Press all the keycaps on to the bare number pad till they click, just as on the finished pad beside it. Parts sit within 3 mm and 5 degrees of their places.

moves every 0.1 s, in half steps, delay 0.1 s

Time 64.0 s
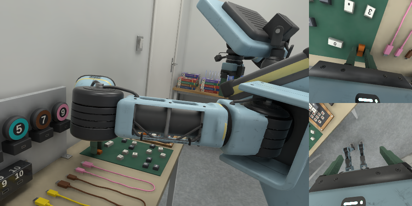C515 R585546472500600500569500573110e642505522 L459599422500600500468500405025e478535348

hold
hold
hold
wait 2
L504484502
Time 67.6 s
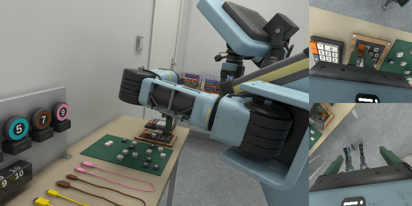C515 R585546472500600500569500573110e642505522 L526595470500600500470500405021e493532401

hold
L500496500
L500486500
L500484500
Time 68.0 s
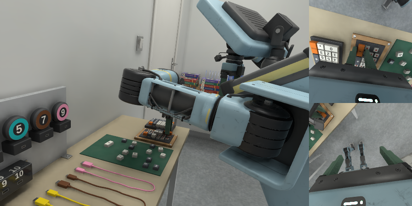C515 R585546472500600500569500573110e642505522 L526595470500600500470500405024e493532401

hold
hold
L500500500
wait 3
L500500500500500500476
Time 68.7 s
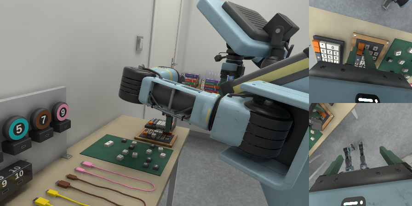C515 R585546472500600500569500573110e642505522 L526592470500600500470500405024e493530401

hold
hold
hold
L500506500
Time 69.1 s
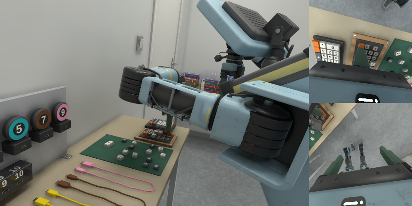C515 R585546472500600500569500573110e642505522 L526592470500600500470500405000e493530401

L500516500
L500524500
L500530500
L500536500
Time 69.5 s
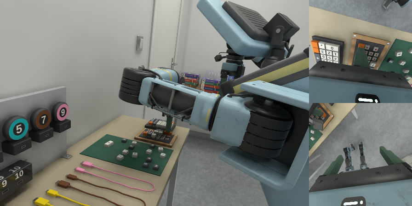C515 R585546472500600501569499573110e642504522 L526594470500600501470500405000e493531401

hold
hold
L500512500e501500503
L497494497498498499525e499488497
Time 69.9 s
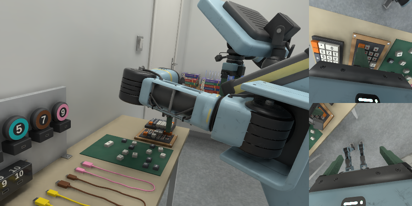C515 R585546471500600501569499573110e642505522 L526594470500600501470500405000e493532401

L484484482498484499500
L466480463500464500500
L442486437500440500500
L423490418500420500500
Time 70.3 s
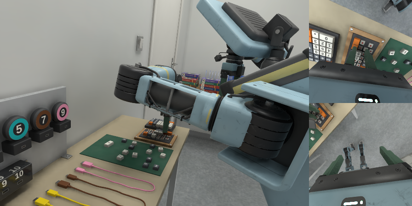C515 R585546472500600500569500573110e642505522 L521591465500600500488500401025e491529397

L410496406500408500500e454490390
L408498402500402500500e462490383
L406500400500400500500e472496380
L409504403500404500500e482502383
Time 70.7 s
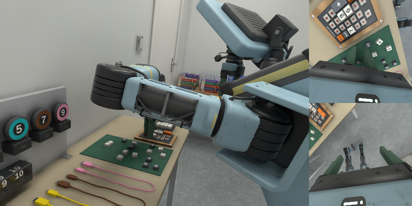C515 R585546472500600500569500573110e642505522 L502590444500600500555500417025e481527374

L423514416498418499500e490508404
L439518434497434501500
L460518456497456501500
L478518475500476500500
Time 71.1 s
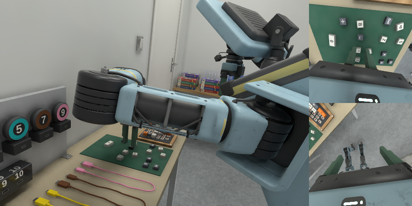C515 R585546472500600500569500573110e642505522 L487593427500600500592500460025e478528353

L490510489500490500500
hold
hold
hold
L499510502
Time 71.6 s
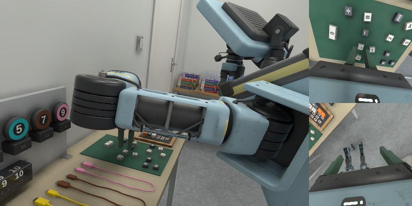C515 R585546472500600500569500573110e642505522 L485595425500600500594499467025e478530349

L499522502
L499522502
L500516500
hold
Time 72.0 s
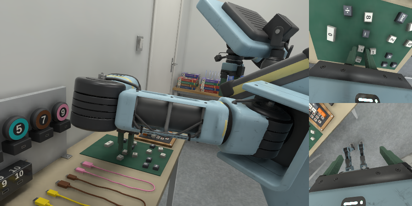C515 R585546472500600500569500573110e642505522 L485598425500600500594499466025e478531350

hold
hold
L500500500499500502475
hold
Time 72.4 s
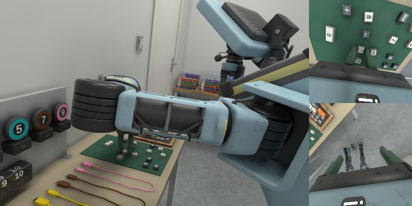C515 R585546472500600500569500573110e642505522 L485599425500600500594500466025e478532349

L502500501500500500500
hold
hold
hold
hold
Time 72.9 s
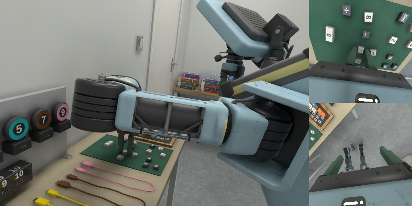C515 R585546472500600500569500573110e642505522 L485599425500600500594500466018e478532350

hold
hold
hold
L501484503
L508470508
